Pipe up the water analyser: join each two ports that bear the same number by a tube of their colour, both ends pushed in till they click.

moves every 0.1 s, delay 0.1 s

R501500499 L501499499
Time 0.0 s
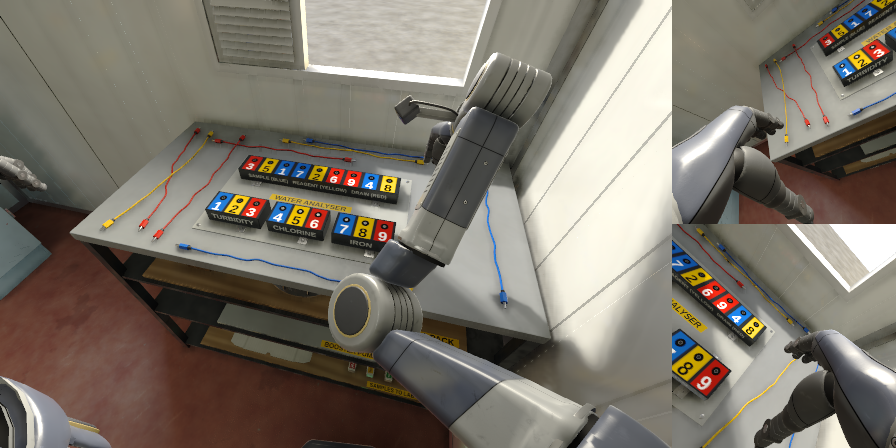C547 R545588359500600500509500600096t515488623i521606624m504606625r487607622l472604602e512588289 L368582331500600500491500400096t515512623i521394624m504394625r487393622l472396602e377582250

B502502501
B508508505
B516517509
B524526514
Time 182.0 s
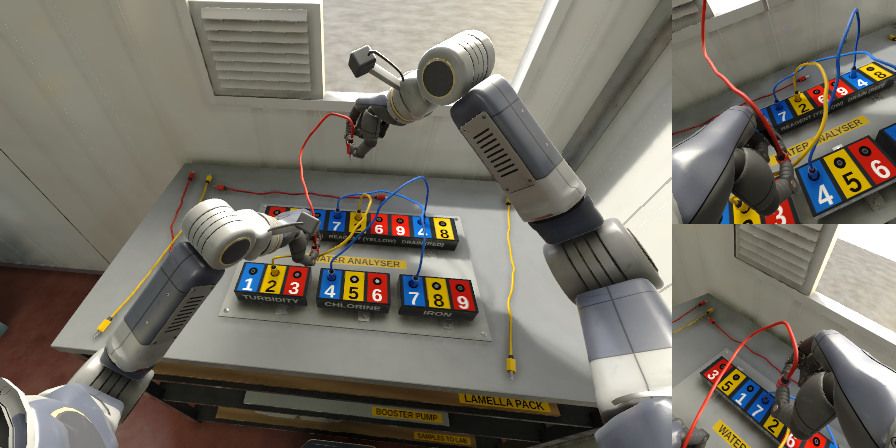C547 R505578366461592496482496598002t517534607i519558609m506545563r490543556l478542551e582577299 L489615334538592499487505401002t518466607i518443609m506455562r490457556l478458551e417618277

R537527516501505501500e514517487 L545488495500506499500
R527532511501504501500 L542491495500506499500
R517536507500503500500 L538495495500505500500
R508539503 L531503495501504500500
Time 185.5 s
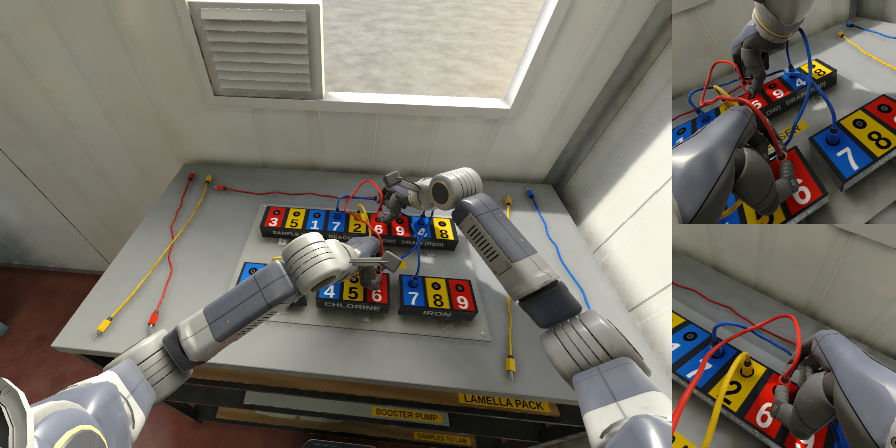C547 R525631376461592501492496600002t518534607i518557608m506545563r490543556l478542551e586604283 L521631331539592494474505404002t519465607i518443609m506455562r490457556l478458551e428620282

R499508499 L499509499
R499509499 L499507499
R499508499t502528479i506474480 L500507499
R499508499 L500506499
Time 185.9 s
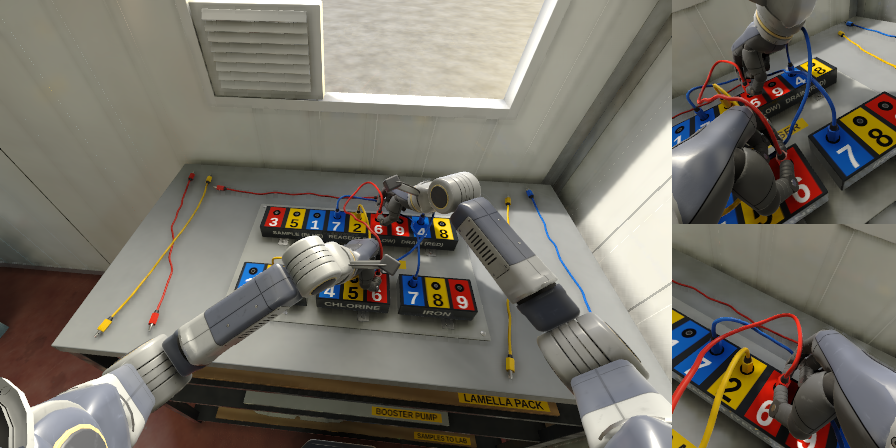C547 R525633376461592501492495600002t519534607i519557607m506545563r490543556l478542551e585605283 L521632332539592495474505404002t519465607i518442609m506455562r490457556l478458551e428621281

R499508499
hold
hold
hold
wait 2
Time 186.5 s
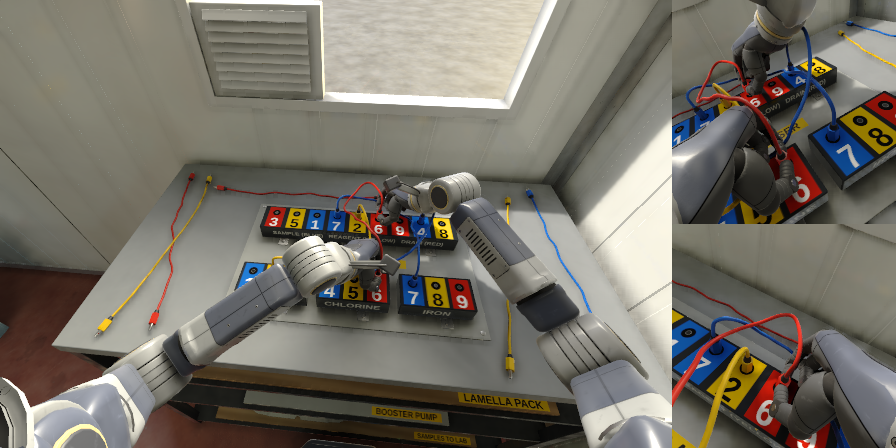C547 R525633377460592501492495600002t519534607i519557608m506545563r490543556l478542551e585606283 L521633332539592495474505404002t519465607i518442609m506455562r490457556l478458551e428621281

hold
hold
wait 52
R500504499t502526482i505475481m500500501r500500501l500500501 L501501499t502474481i506527478m500500501
R501500499t501516491i503485490m500499505r500498503 L502498499t501484490i504517488m500501505r500502502l501501503
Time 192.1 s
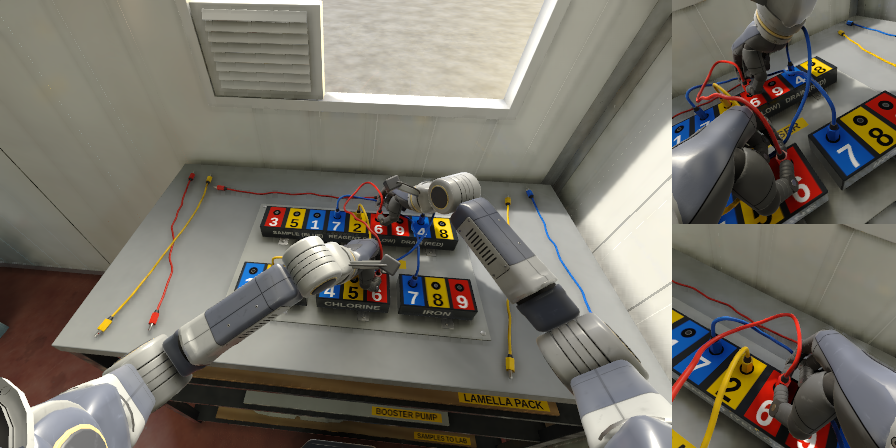C547 R525633377460592501492495600002t519534607i519557608m506545563r490543556l478542551e585606283 L521633332539592495474505404002t519465607i518442609m506455562r490457556l478458551e428621281

R500499499t499502497i500500498m500501507r500499505l501498504 L502498499t499498498i500501496m500501508r500502506l501503505
R500498499t499496500i499507500m500499509r500498506l501498507 L501497499t498505499i499493498m500501511l501502507
R500496499t498495500i499508500m500499507 L500495499500501501500i499492499l500501506
R501493499499501499500i499507500r500500502l500499504 L500493499t499505500i499493500m500501503r500500502l500500505
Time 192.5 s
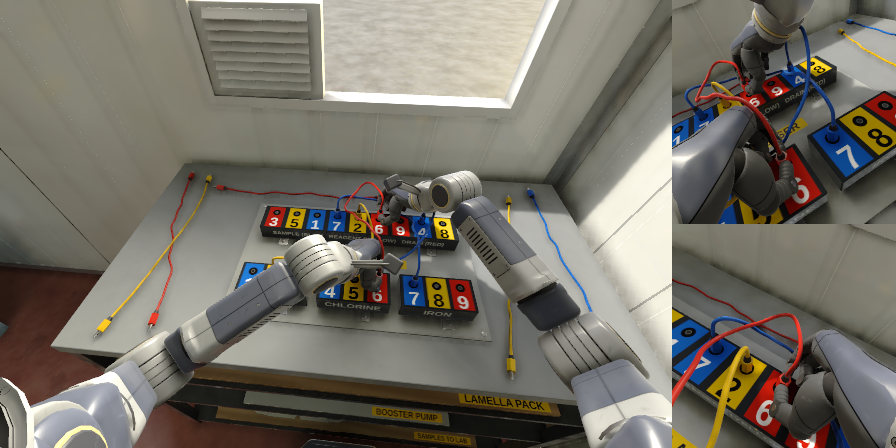C547 R525633376461592500492496600002t519534606i519558607m506545568r490541559l478540553e585605282 L521632331538592494474504404002t518466607i518442608m506456568r490459560l479460554e429621281

R500489499498500497500t499498500i499502500m500500502r500500502l500500502 L500491499499500503500t500502500i500498500m500500501r500500502l500500504
R499487499498500496500r500500502 L500488499498500504500r500500502l500500502
R499489498498500497500i500499500r500499503 L499489499498500503500t500499500i500501500r500500502l501500500
R499492499499500498500t500501500r500500502 L499492499r500500502
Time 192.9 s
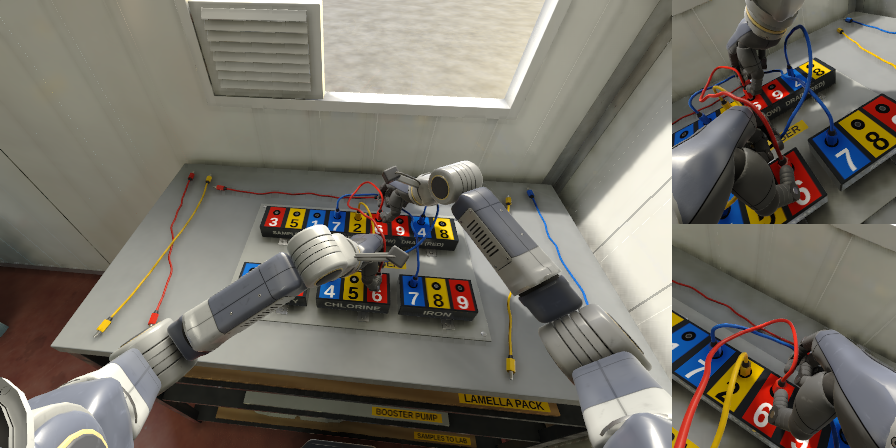C547 R526629376464593498492499600010t517529607i517565608m506543574r490541564l478539559e585602285 L521628331534594492473502404010t517471606i518435607m506457574r490459564l478461561e430618287

R499495499 L500496498499500501500
Li500501500l500500499
hold
hold
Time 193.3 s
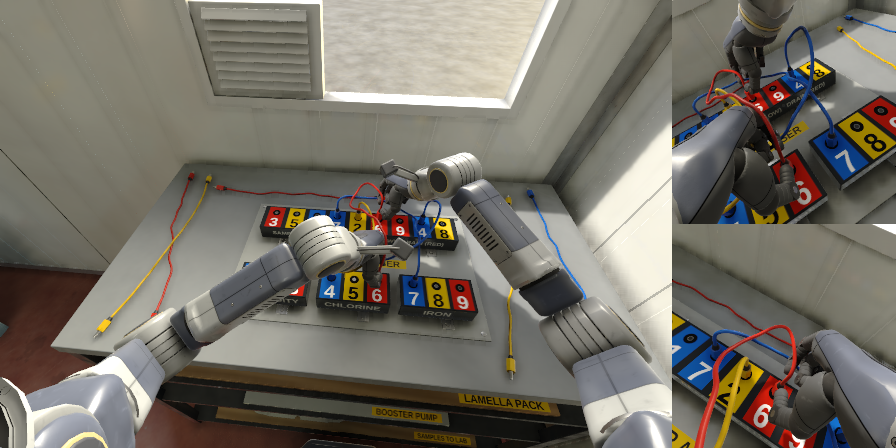C547 R526627376466594498492500600009t517530607i518565608m506543574r490540566l478539559e585601286 L521626331533594491473500404009t517470606i518436608m506457574r490460566l479461560e431616289

hold
hold
L499500500
hold
hold
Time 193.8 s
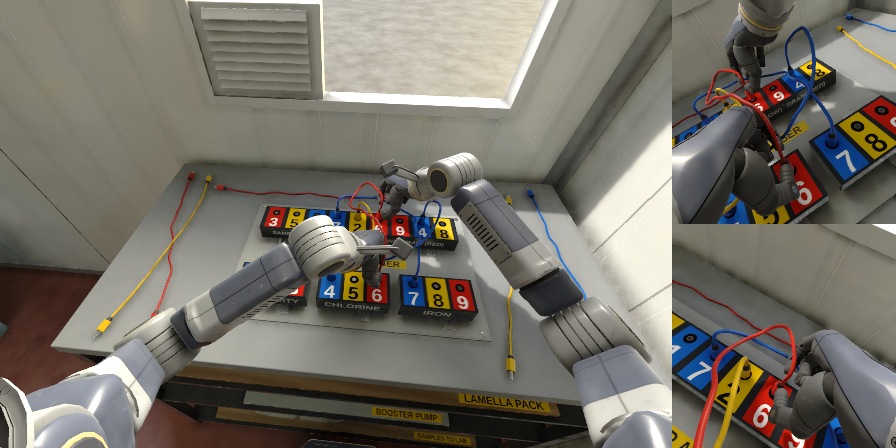C547 R526627376466594498492500600009t517530607i518565608m506543574r490540566l478539559e585601286 L521626331533594491473500404009t517470606i518436608m506457574r490460566l479461560e431616289

hold
Rt500504500i500495500 Lt500496500i500505500
hold
R500499499i500495500 Lt500496500
Rt500502500i500495500 Li500505500
Rt500502500i501495500 Lt500498500
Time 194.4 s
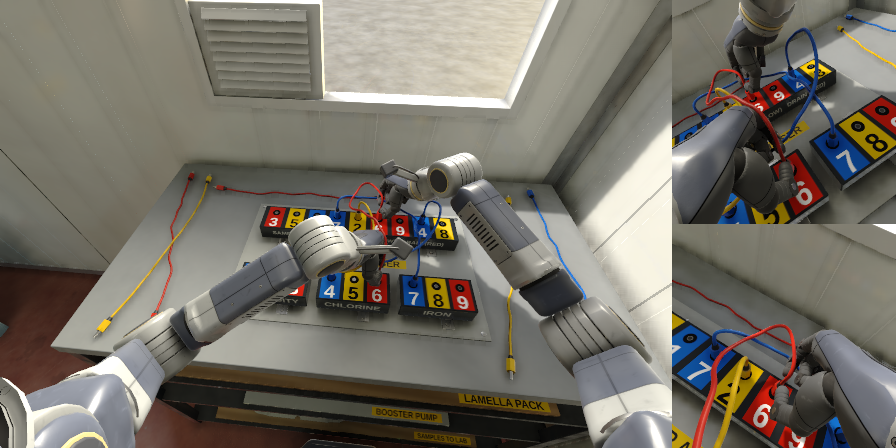C547 R526627376466594498492500600003t517533607i518560608m506543574r490540566l478539559e585601286 L521626331533594491473500404003t517466606i518440608m506457574r490460566l479461560e431616289

Ri501495500 Lt500498500i500505500
Rt500502500i501495500 Lt500497500i500505500
Rt500503500i500495500 Li500505500
Ri500495499 Lt500497500i501505499
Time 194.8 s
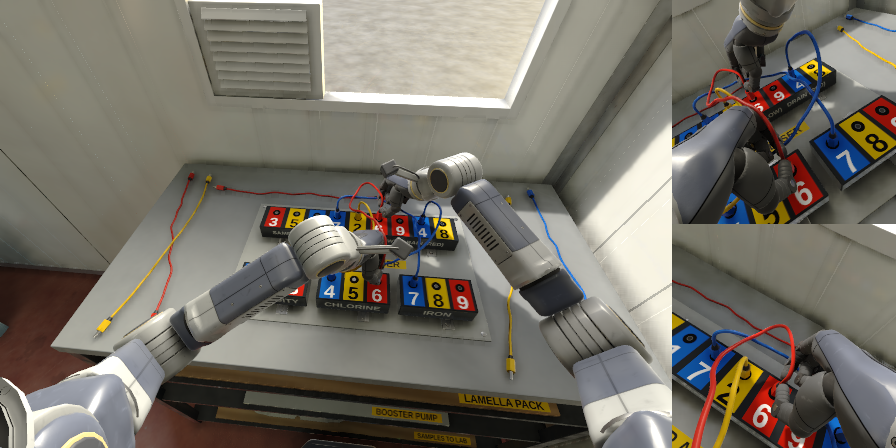C547 R526627376466594498492500600000t517536607i519555608m506543574r490540566l478539559e585601286 L521626331533594491473500404000t517464606i519445608m506457574r490460566l479461560e431616289

Rt500504499i501495498 Lt500497500i501505499
Rt500505499i501495498 Lt500495499i500501499
Rt500502499i500499499 Lt501494497i501506496
Rt501511493i502489493m500500499r500500499l500500499 Lt502483489i503516488m500500497r500500498l500500498
Rt503521485i505480484m500500497r500500497l500500497 Lt504475481i506524480r500500497
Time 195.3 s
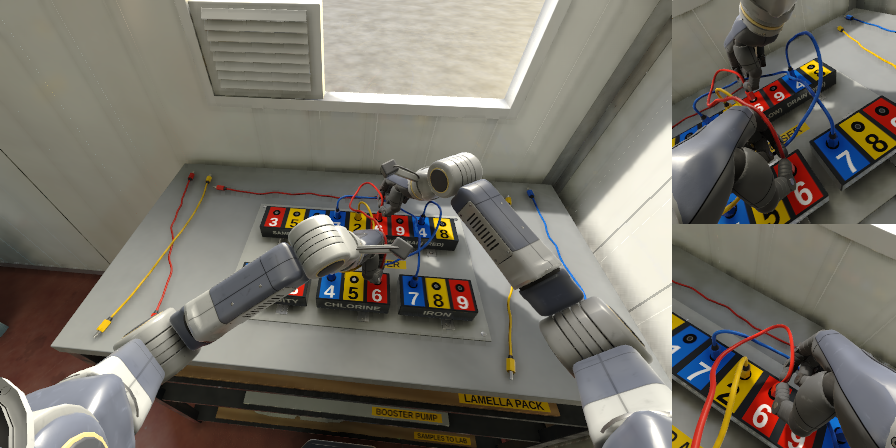C547 R526627376466594498492500600000t518537607i519553609m506543574r490540566l478539559e585601286 L521626331533594491473500404000t517463607i519446609m506457574r490460566l479461560e431616289

Rt505528477i507475477l501500497 Lt505473479i507526478m500500497l501500497
Rt504527478m500500497r500500497 Li506525478m500500497r500500497
Rt504527479i506475478m500500497r500500497l501501498 Lm500500497r500500497l501499497
Rm500500497l500501498 Lm500500497
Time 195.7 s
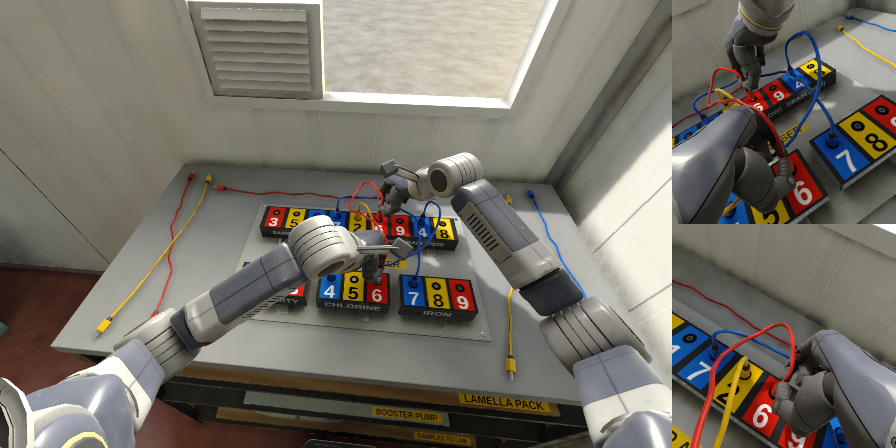C547 R526627376466594497492500600000t518538606i519552608m507544571r490540563l479540557e585601286 L521627331533594491473500404000t518461606i519447608m507457571r490460563l479461557e431616289

R500500499m500500497r500500497l500500498 L500500499m500500497r500500497l500500498
R500502499m500500497r500500497l500500498 L500502499m500500497l500500498
R500504499m500500497l500501498 L500505499m500500497r500499497l500500498
R499507498m500500497r500501497l500501498e501500500 L499508499m500500497l500499498
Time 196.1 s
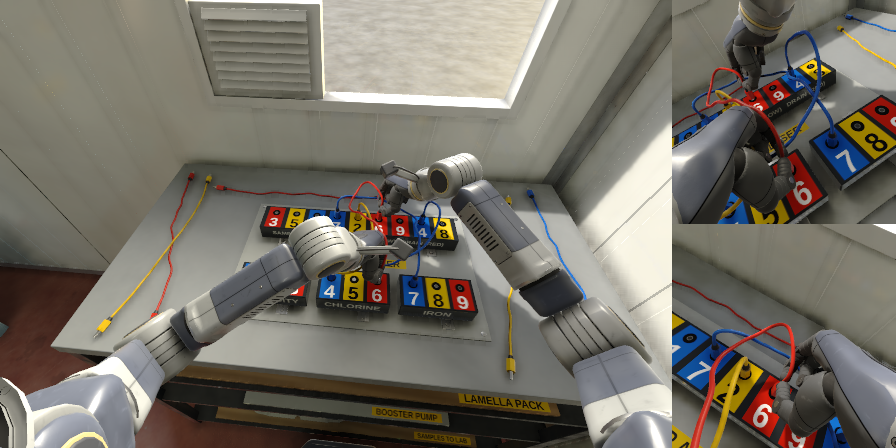C547 R526627376465594498492500600000t518538606i519553608m507544567r490540559l479540554e585601286 L521627331533594491473500404000t518461606i519447608m507456566r490460559l479460554e431616289

R499510498m500500497l500501498 L500510499i506525479m500499498l500499498
R500513499i506475479m500501498 L500513499t504475481m500499498r499499499e498502496
R499516499m500501498r499501499 L501515499i506525480m500499499l500499499
R497518498 L502515500i506525481r499499499
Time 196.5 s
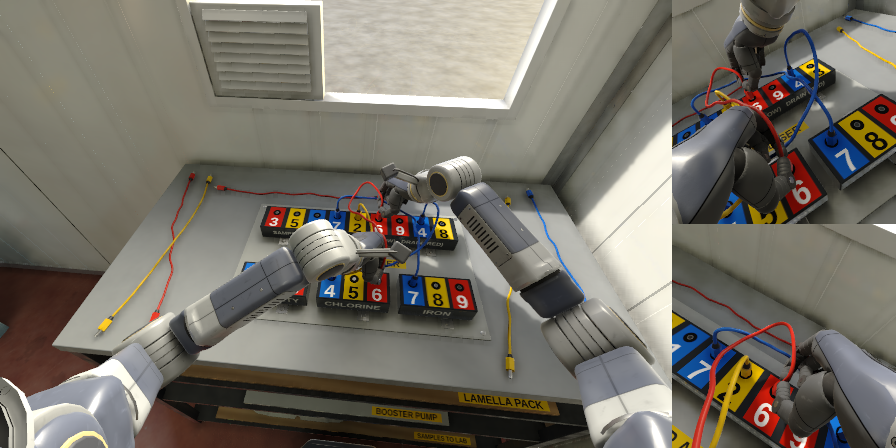C547 R526628377465594499492498600000t518539605i519553607m507544564r490541557l478541551e586601287 L521628332534594492473501404000t518461604i519447606m507456563r490459557l478459552e430617289

R497519499t504526481r499502499 L502513501r500499499
R499517500 L501512501t504475483
R500518500i506474481 L500512501i506525482
R501518499 L498512501
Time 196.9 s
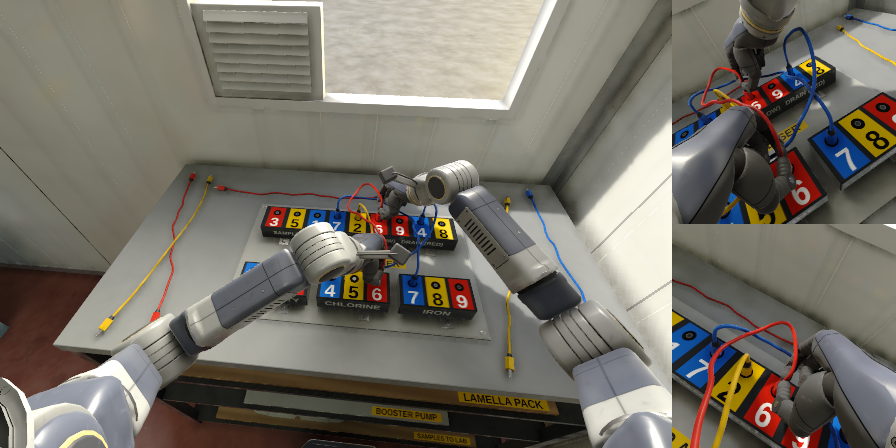C547 R526630377465594499492498600000t518539604i519553606m507545563r490543556l478542551e586602287 L522629333534594492473501404000t518461604i519447606m507455563r490458556l478458551e430617289

R502518498 L497512500
R502517497 L498512499
R500517496 L499512498
R498517495 L500512497
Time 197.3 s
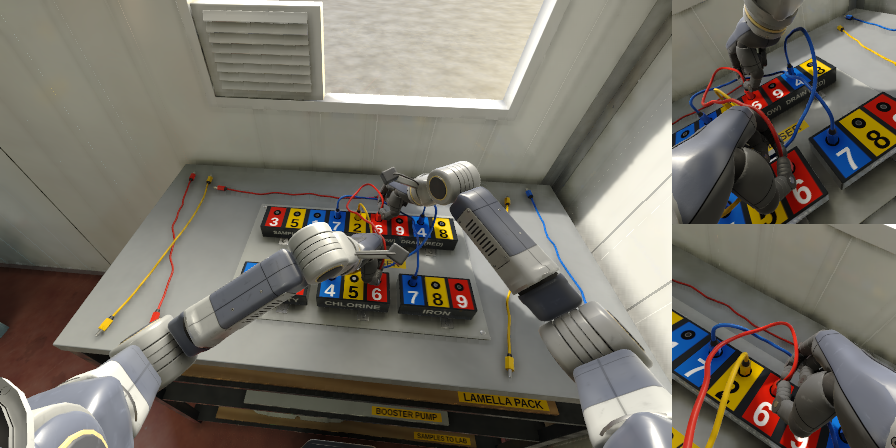C547 R526630377465594500492497600000t518539604i519553606m507545563r489543556l478542551e586602286 L521629332534594492473502404000t518461604i519447606m507455563r490457556l478458551e430618288

R498517496 L501512497
R498517498i506474482 L501512499
hold
hold
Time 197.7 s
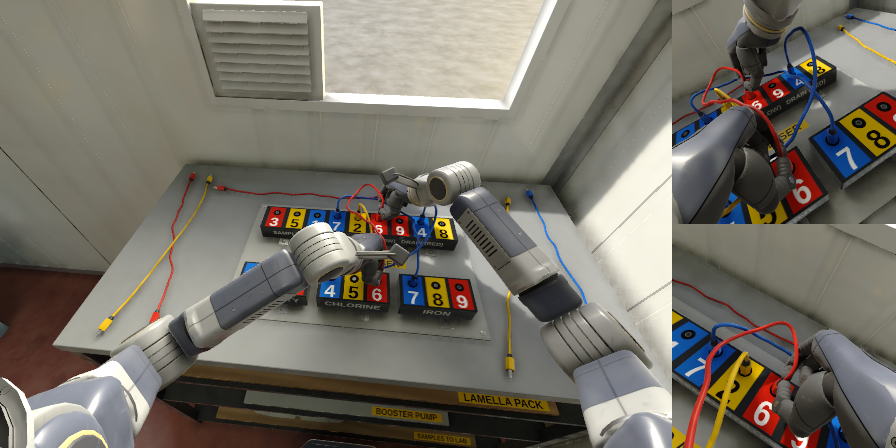C547 R526630377465594500492498600000t518539604i519553606m507545563r489543556l478542551e586602286 L521629332534594492473501404000t518461604i519447606m507455563r490457556l478458551e430618288

R500505499 L501502499
R501494499 L501494500
R501493500t504524483i506475482 L501493500
Rt504525481i506475480 L501496498t504474481i506525480
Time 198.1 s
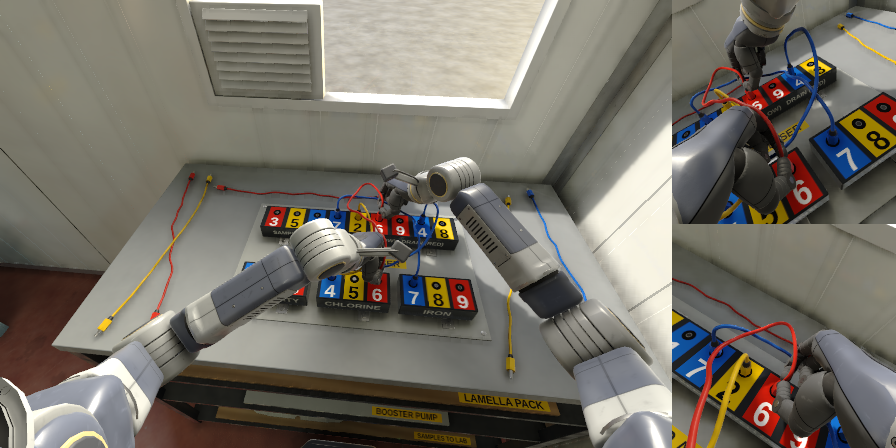C547 R526629376465594498492499600000t518539605i519553607m507545562r489543556l478542551e586601286 L521628332533594491473500404000t518461605i519447607m507455563r490457556l478458551e431616289

R500499497t504526480 L501499497
R500502498t504527479i506475478 L500502498t504475482i506524481
R500502498 L500502499t503479485i505521484m500499499r500499499l500499499
Lt503483489i504518488m500499498r500499498l500499498
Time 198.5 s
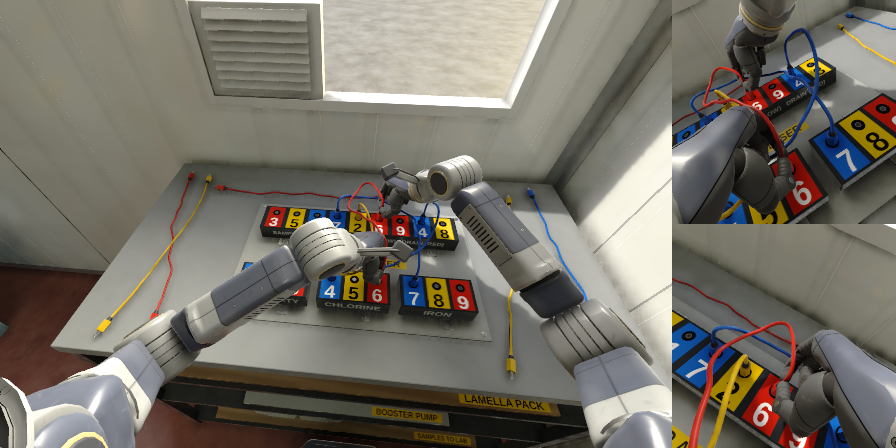C547 R526628375466594498492500600000t518539606i519553608m507545562r489543556l478542551e586601285 L521628331533594491473500404000t518461606i519447608m507455563r490457556l478458551e431617288

Lt502487493i503514492
Lt502486492i503515491r500499500l500501500
Rt504526480i506475479 Lt502484491i503515490m500500501r500500501l500501501
R502502499t502517491i503484490m500500503r500499502l500500501 L499502499t501490495i502508494m500501504r500500503l501501503
Rt499493505i499508504m500499506r500499503l500499503 Lt500502500i499494499m500502508r500504504l501503504
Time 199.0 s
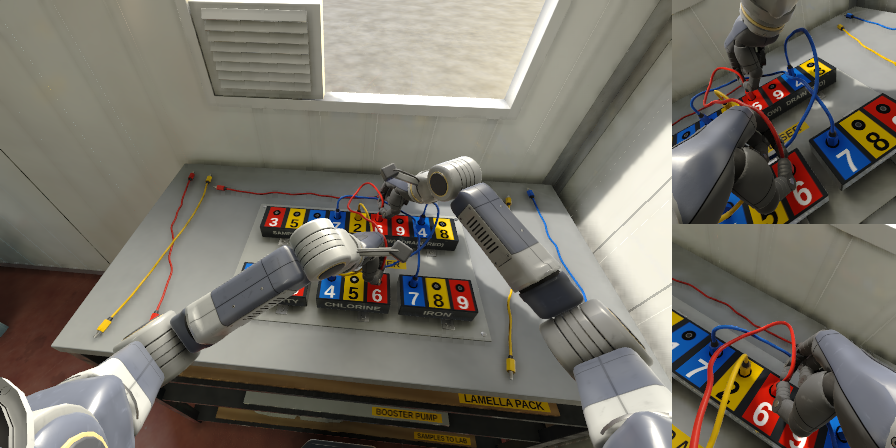C547 R526628375466594498492500600000t518539606i519553608m507545563r489543556l478542551e586601285 L521628331533594491473500404000t518462606i519448608m507454562r490457555l478458550e431617288

R503501499t496476509i496528508m499501508r500498508l501498507 L498501499t499512502i498484500m500502511r500503510l501503507
R504500499t495470508i495533507m499500506r500499505 L496500500t499515501i498483500l500501504
R503498500t496476504i497526504m500500506 L496497501t499513501i498487501l500500503
R502495499t499490500i499509500m500499504r500500502l500499502 L495492501t500505499m499500502l501500502
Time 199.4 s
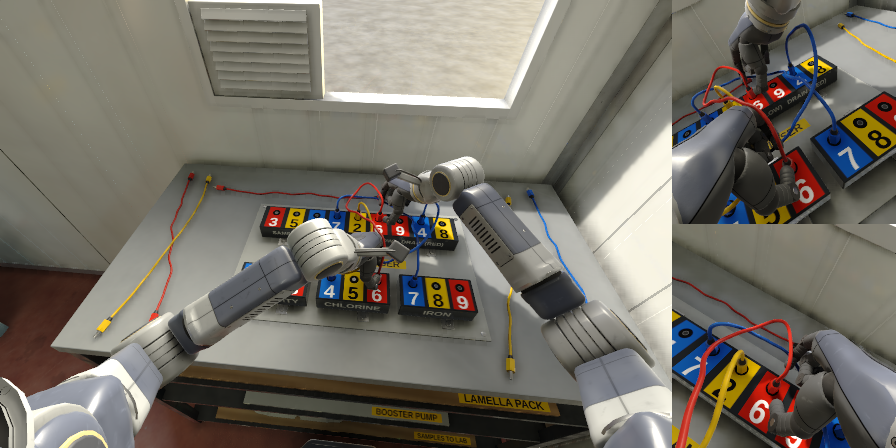C547 R527629375466594497492500600026t515520615i516576615m506545570r490541562l479540557e586602285 L520628331533594491473500404011t517471607i517434607m507457572r490460564l478461556e430617287

R503493499t501498500i500501500l500500502 L493485501i500499501r500500501l501500502e496492508
R505491499r500500502 L491477501t500499500i500501500e495489512
R507488500t501500500i500499500r500500502 L489467502l500500502e497485516
R507485500 L489460502e499480520
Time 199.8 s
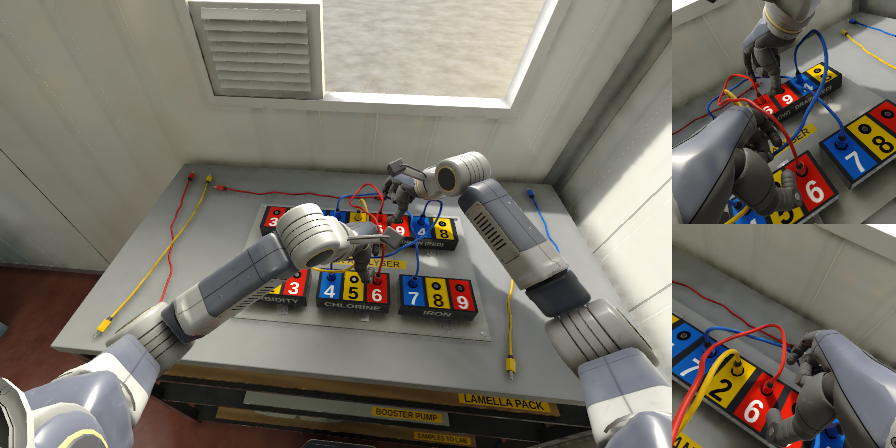C547 R529625375466594497492500600039t514510615i515584616m506544574r490541565l478539560e587601285 L517620332533594491473500404018t517476606i517430608m506457574r490460566l479461558e428614290

R506482500r500499501 L490453502e501474525
R506480499 L490450503e503470526
R505476499 L489453506500499501500e502470523
R505474499 L487461512500498502500e501472519
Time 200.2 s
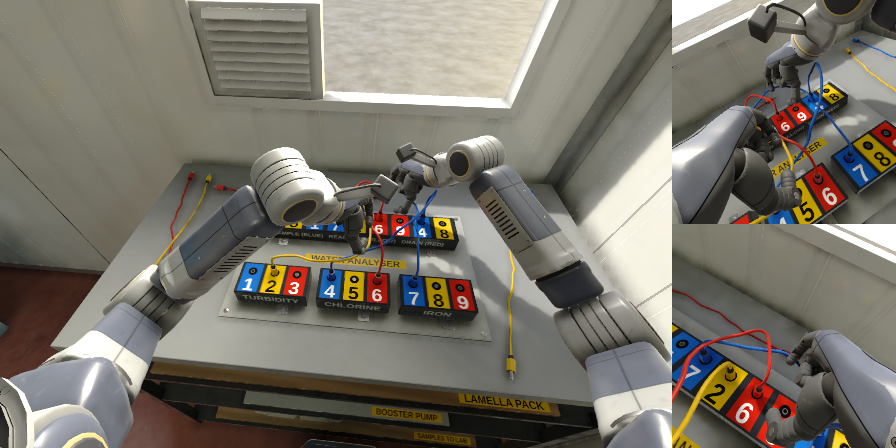C547 R532617376466594497492500600039t515510615i515583616m506544574r490540566l478539560e589597286 L512599334533594491474500404017t517476606i517430608m506457574r490460566l479461560e429603300

R504473500 L484473521500497503500e497476514
R504473500 L480484529500497504500
R504473499e504483507 L476495537501495505500
R504473499 L474502543501494506500
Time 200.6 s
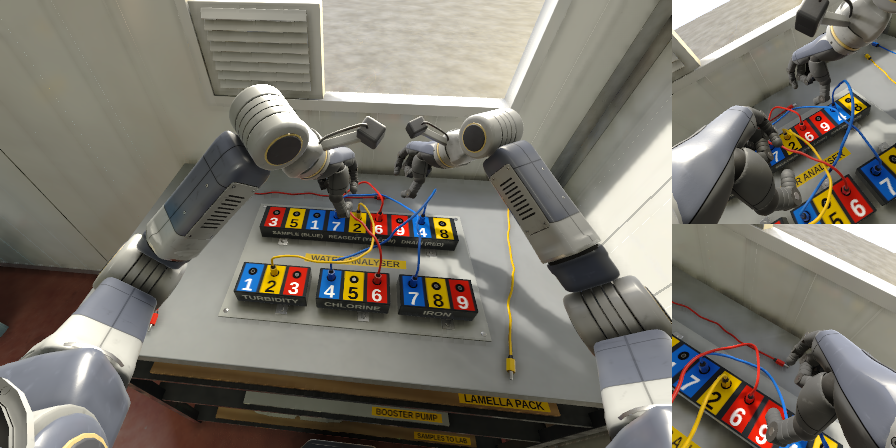C547 R534605376466594498492500600039t515510615i515584616m506544574r490540566l478539560e590592289 L504589345528596492478499402017t517476606i517430608m506457574r490460566l479461560e427592307

R504473499 L474505545501494507500
R504474499 L474505545502493507500
R506476497500499500500 L474506545502493507500
R507478494500498500500 L474506545501494506500e498485505
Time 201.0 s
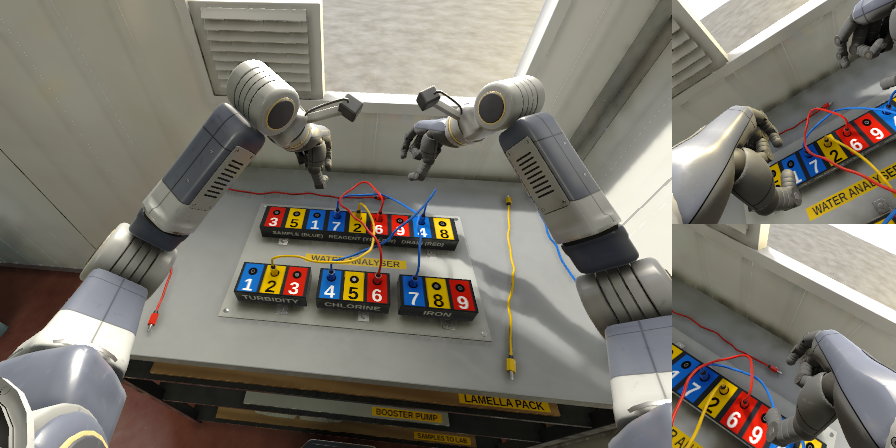C547 R536594376466594498492500600039t515510615i515584616m506544574r490540566l478539560e592585291 L493591365519598496488498401017t517476606i517430608m506457574r490460566l479461560e425588308

R509483489500497500500 L475505544501494506500
R511488485500495500500 L474505545502493507500
R514492481500494500500 L475505545502493507500
R514495478500493500500 L476506544502494507500
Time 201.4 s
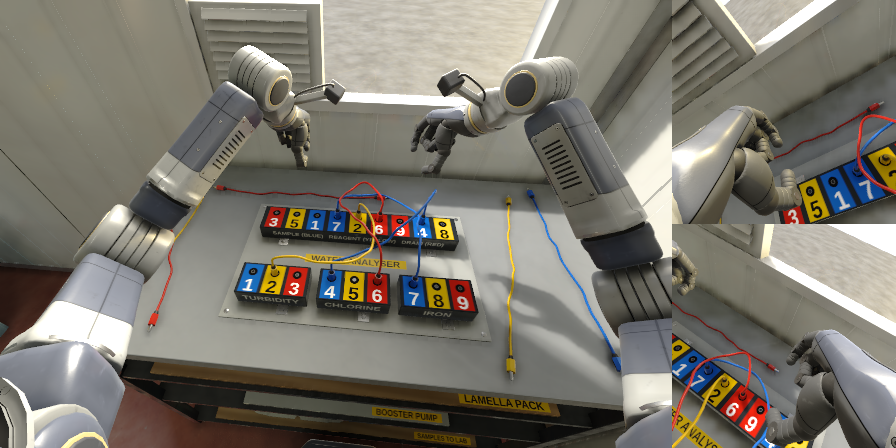C547 R541588371466594496486500599039t515510615i515584616m506544574r490540566l478539560e595582290 L481594385509600498498498400017t517476606i517430608m506457574r490460566l479461560e426581311

R514496477500492500500 L478511539502495506500
R514496477500492500500e513502488 L481516533502495505500
R515496477499492500500 L485524525
R515496477499492500500 L490531517501498502500
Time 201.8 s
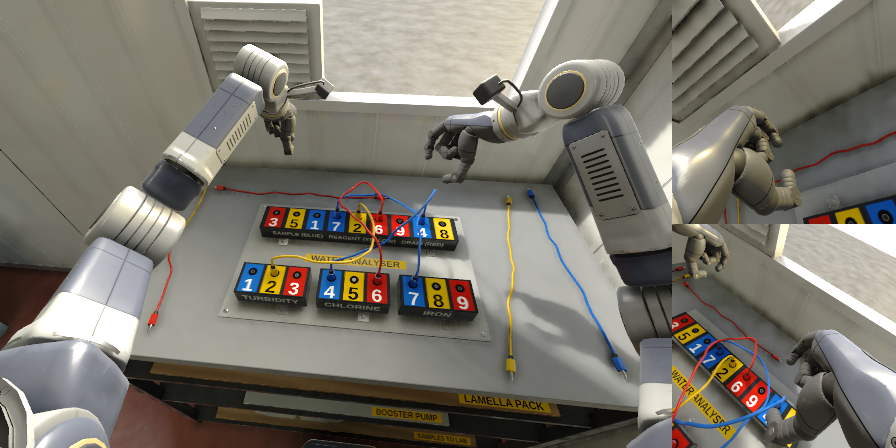C547 R546586362466594493476499597039t515510615i515584616m506544574r490540566l478539560e600584285 L472599401502600499505499400017t517476606i517430608m506457574r490460566l479461560e430576314

R514497477500492500500 L493537511e504510498
R514496477500492500500 L495541507
R514496477500493500500 L495542506
R513496478500493500500 L496541505
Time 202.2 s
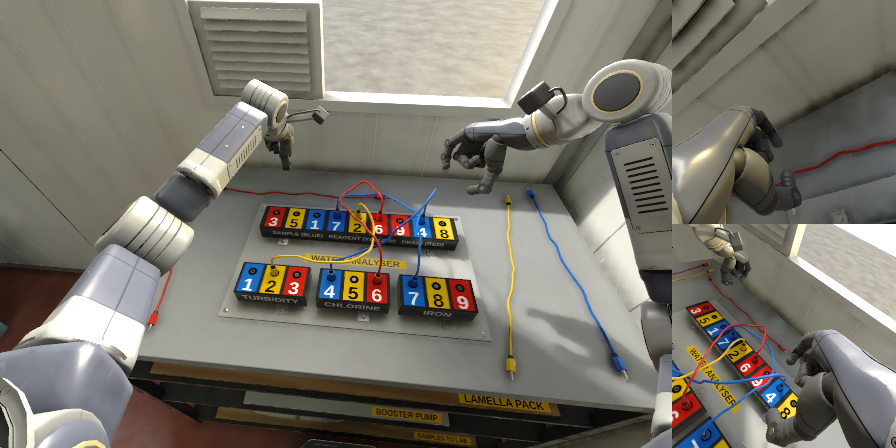C547 R554584351468594488464500593039t515510615i515584616m506544574r490540566l478539560e605586279 L468617407500600499507499400017t517476606i517430608m506457574r490460566l479461560e432580313

R512497480500493500500 L495536504
R511497483499494500500 L496531503
R507497487499496500500 L498522502
R504498491500497500500 L498514501
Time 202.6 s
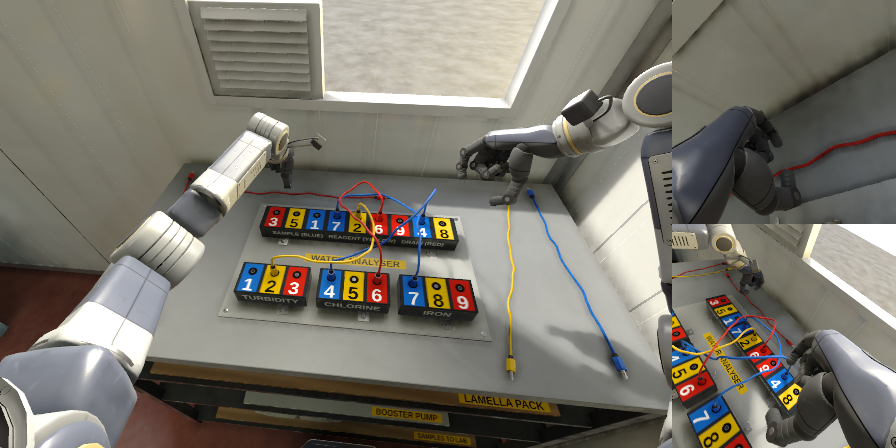C547 R559583343469594485455500589039t515510615i515584616m506544574r490540566l478539560e607588275 L466632410500600499507499400017t517476606i517430608m506457574r490460566l479461560e435586312

R502499495 L498505500
hold
hold
hold
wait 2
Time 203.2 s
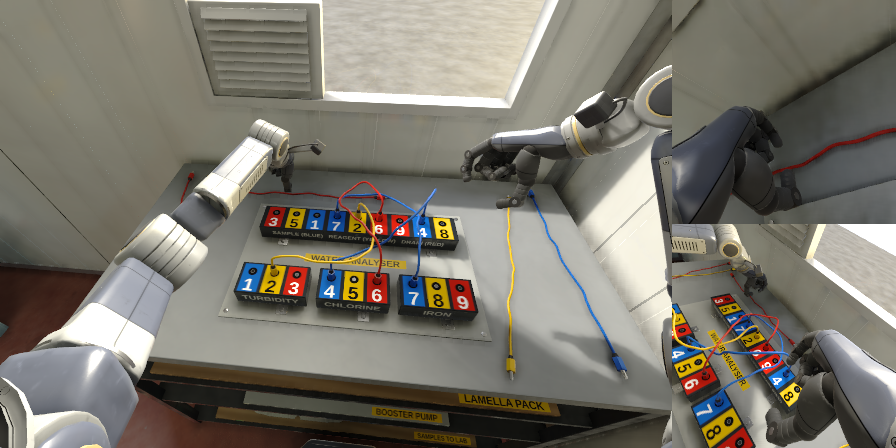C547 R560583342469594484454500589039t515510615i515584616m506544574r490540566l478539560e608588274 L466635410500600500507500400017t517476606i517430608m506457574r490460566l479461560e436587311

hold
L500498498
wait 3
L501502499t501496500i501505500
L504506499
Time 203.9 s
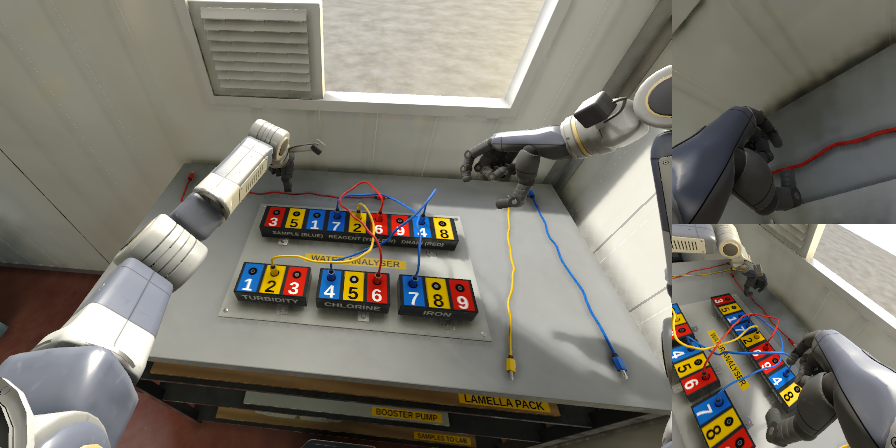C547 R560583342469594484454500589039t515510615i515584616m506544574r490540566l478539560e608588274 L466635410500600500507500400017t517476606i517430608m506457574r490460566l479461560e435587311

L508511499i501505500
L511515500t500498500i500503500
L512517500t500498500
L511517500t500501500
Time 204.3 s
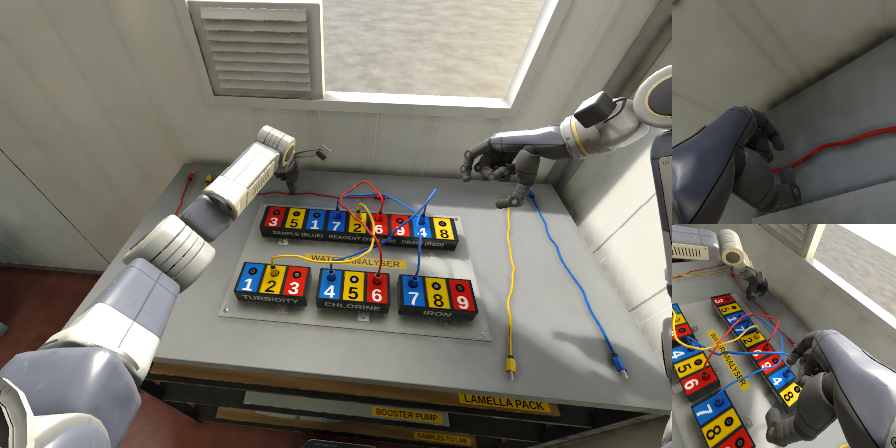C547 R560583342469594484454500589039t515510615i515584616m506544574r490540566l478539560e608588274 L469639410500600500507500400011t518472607i518435608m506457574r490460566l479461560e439587312

L507514499t500498498i501505498m500500499r500500499l500500499
L503510499t500499500i500501500m500499501r499500500l501500500
L501506499t500496499i500504499m500499500r500500499l500500499
L500503498t500500501i499498501m500500501r500500501l500500501
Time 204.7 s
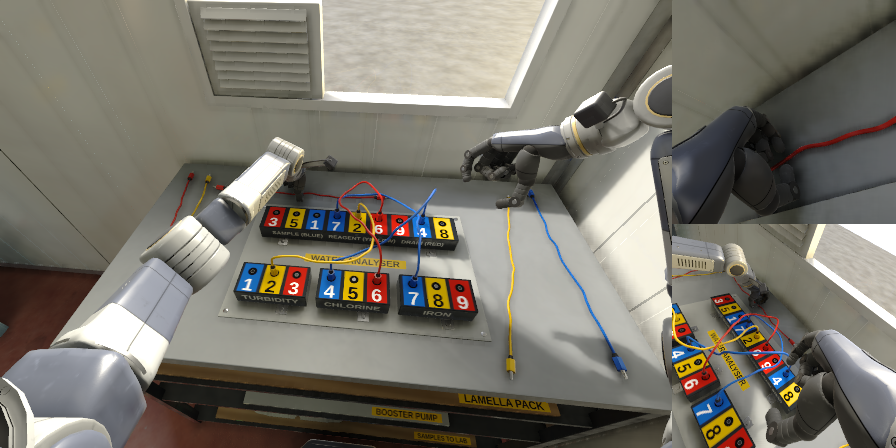C547 R560583342469594484454500589039t515510615i515584616m506544574r490540566l478539560e608588274 L473646411500600500507500400007t517470606i518438607m506457573r490460566l479461559e444588312

L499501498
hold
hold
Lt500496500i500503501r500500499l500500499
Lt500495500i500504501
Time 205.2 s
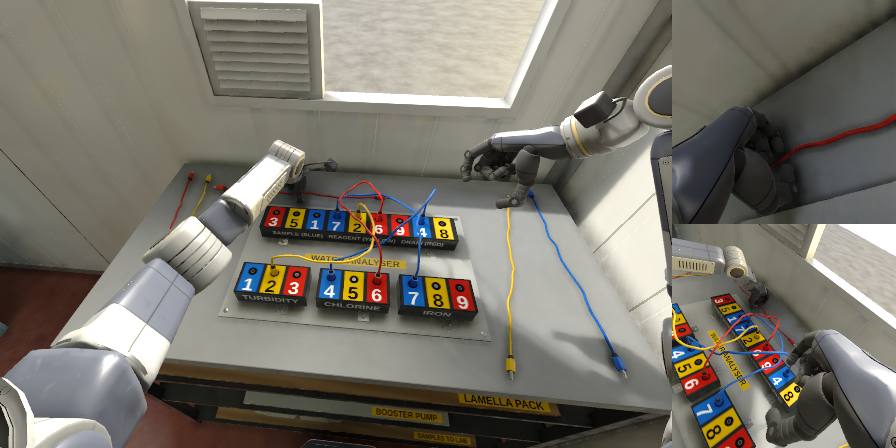C547 R560583342469594484454500589039t515510615i515584616m506544574r490540566l478539560e608588274 L473647411500600500507500400008t517470606i518437607m506457574r490460567l479461560e444588312

Li500505500
Lt500497500i501505500
Li501505500
Lt500498500i501505500
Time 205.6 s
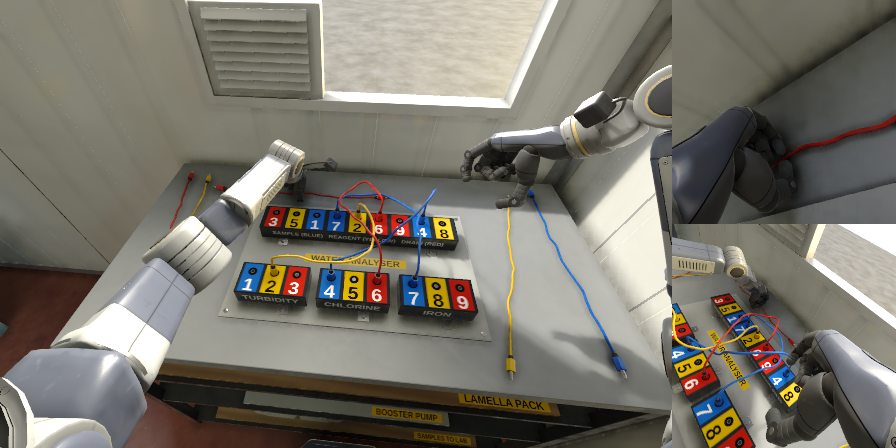C547 R560583342469594484454500589039t515510615i515584616m506544574r490540566l478539560e608588274 L473647411500600500507500400000t517465607i518442608m506457574r490460566l478461559e444588312

Lt500498500i500505500
Lt500497500i500505500
Li500504500
Lt500496499i501504499
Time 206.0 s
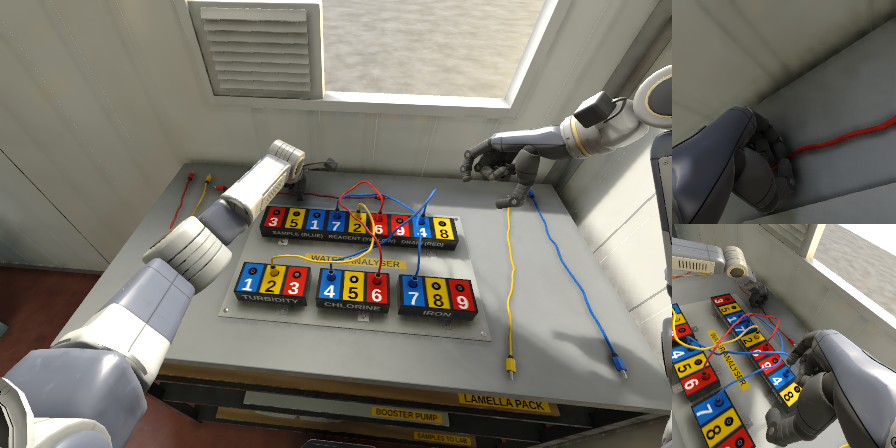C547 R560583342469594484454500589039t515510615i515584616m506544574r490540566l478539560e608588274 L473647411500600500507500400000t517463607i519447608m506457574r490460566l478461559e444588312

Lt500495499i501505498
Lt500498499i500501499
Lt500496498i500504498m500499499r500500499
Lt501493496i501506496m500500497r500500497l501500497
Lt501492496i502507496
Lm500500497r500500497
Lm500500497r500500497l501499498
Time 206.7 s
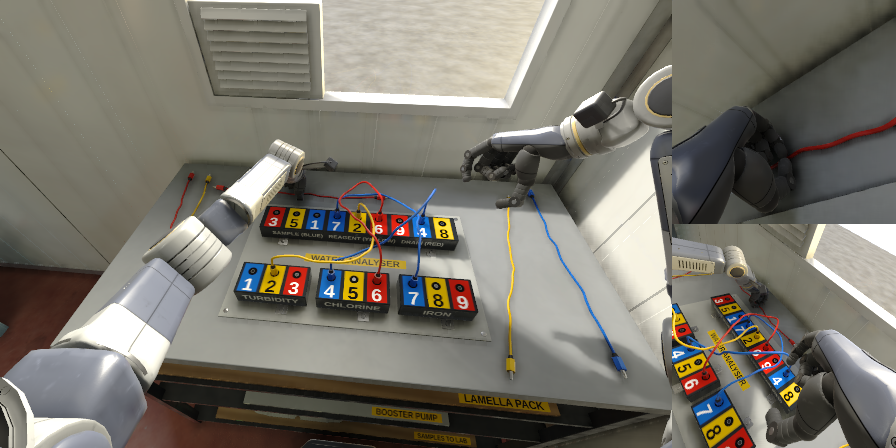C547 R560583342469594484454500589039t515510615i515584616m506544574r490540566l478539560e608588274 L473647411500600500507500400000t518462607i519448608m506457572r490460563l479461557e444588312

L500499498m500500497l501499498
L500496498i499507496m500500497r500500497l500499498
L500491498m500500497r500500497l500500498
L499485498m500500497l500500498
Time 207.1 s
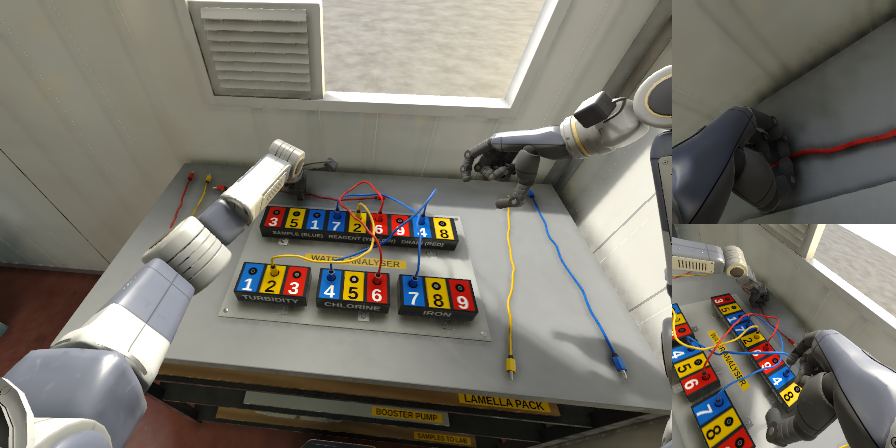C547 R560583342469594484454500589039t515510615i515584616m506544574r490540566l478539560e608588274 L473646411500600500507500400000t519462607i521448608m506457568r490460560l479460555e444588312

L499477497501501499500m501500497r500499498l500499498e490494502
L499471496501501498500r500499498l500499498
L498466495501500498500m500499498
L498461494501501497500r500499499l500499499
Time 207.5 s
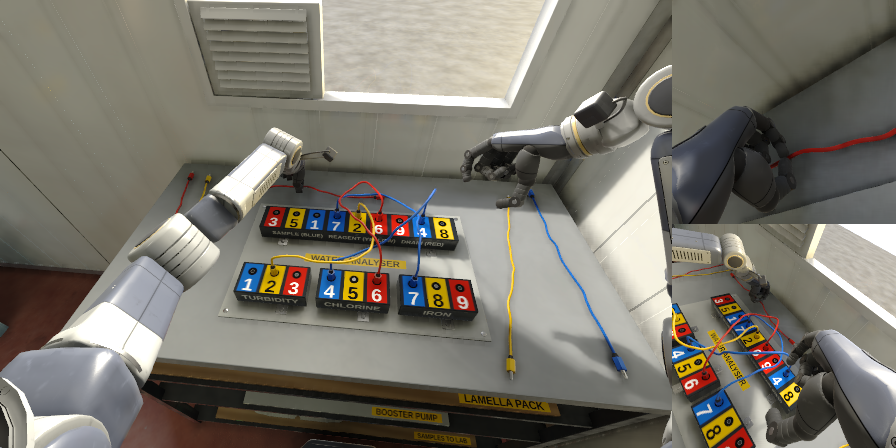C547 R560583342469594484454500589039t515510615i515584616m506544574r490540566l478539560e608588274 L473637410501600501506501400000t518462607i520448608m507457564r490459558l479459552e439587312

L499456493502501497500m500499499
L499452492502501497500m500499499r499498499
L498451492501501497500e490484503
L497451493501502496500e490482503
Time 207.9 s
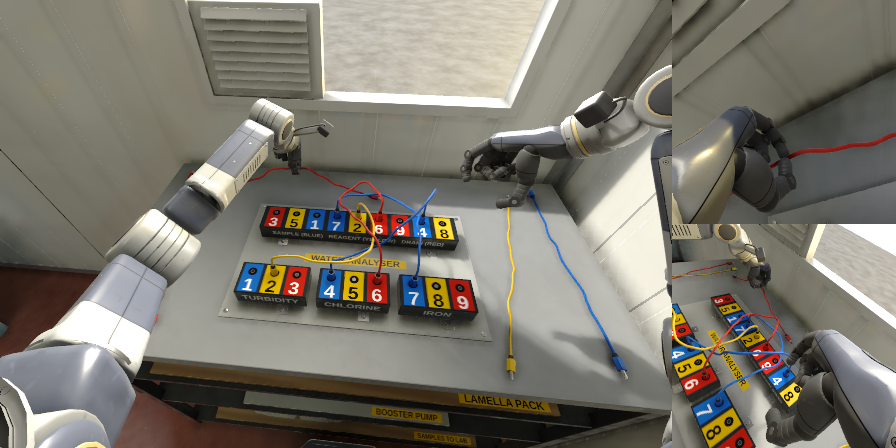C547 R560583342469594484454500589039t515510615i515584616m506544574r490540566l478539560e608588274 L473619408505600503505503400000t518462607i520448608m507455563r490458556l478458551e433584312

R499500499 L496451493502502496500e491483503
L494451493502501496500e492484502
L492450494502501496500e493480503
R498499499 L490449494502502496500
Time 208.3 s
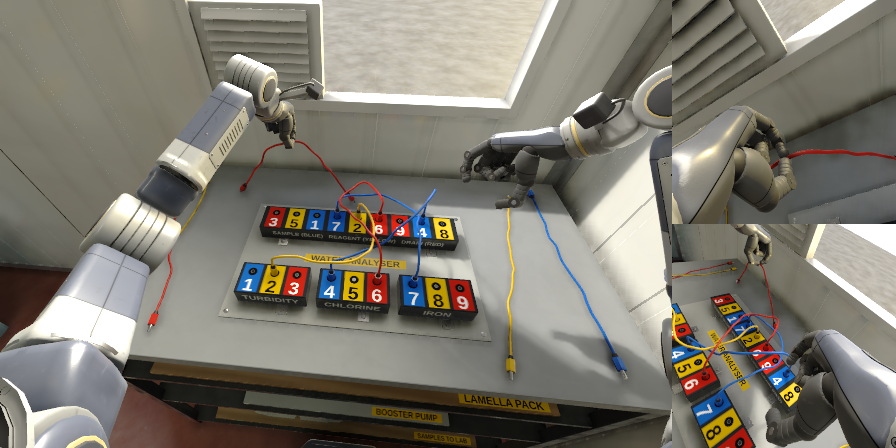C547 R560583342469594484454500589039t515510615i515584616m506544574r490540566l478539560e608588274 L471597405511599506503506400000t518462607i520448608m506455563r490457556l478458551e428577313

R493499499 L488447494502502495500
R485499499 L485447495502501495500
R474499500e495497509 L483448495503501495500
R463499501 L483449493503502495500
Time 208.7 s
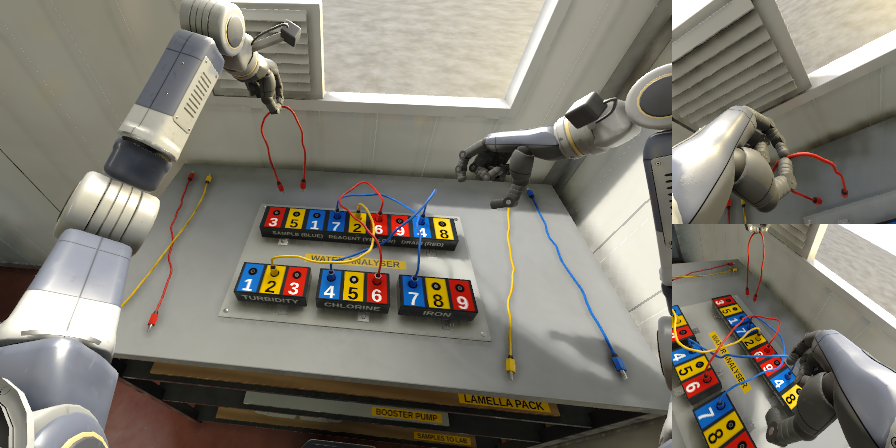C547 R557583342469594484454500589039t515510615i515584616m506544574r490540566l478539560e607588275 L466574403518598509501509400000t518462607i520448608m506455563r490457556l478458551e425568313

R453498502 L480453489502502495500
R447498502 L479458484502502495500e486481495
R444499502 L477463478503502495500
R444499502 L475467472503502495500
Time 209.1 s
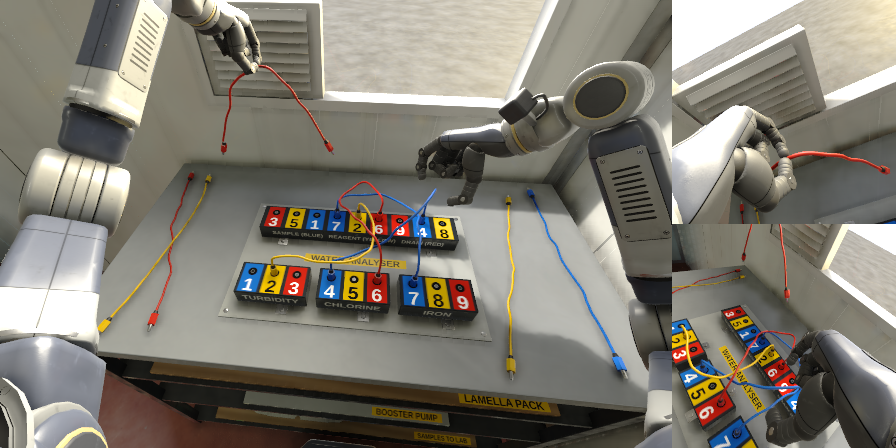C547 R541583343469594484453500588039t515510615i515584616m506544574r490540566l478539560e602586282 L460556400525596512500512401000t518462607i520448608m506455563r490457556l478458551e420558312

R445498501e476490524 L473474466503502494500
R445499501e475488523 L472479461503502494500
R445499502 L471483457502502495500
R445498502 L472485454502502495500
